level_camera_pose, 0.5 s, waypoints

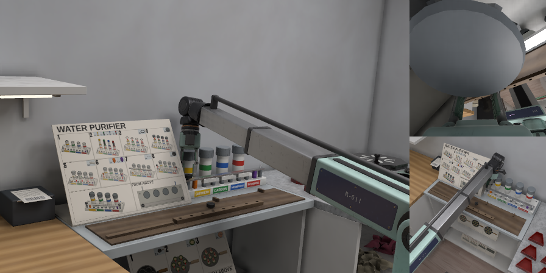R -33 406 1596, 1 96 -28, 100 0 4, 27. Base. Camera 495, 1 17 99, 100 -6 0
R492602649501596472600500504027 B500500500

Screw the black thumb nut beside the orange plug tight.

R493602648480596481568500426000 B499500500
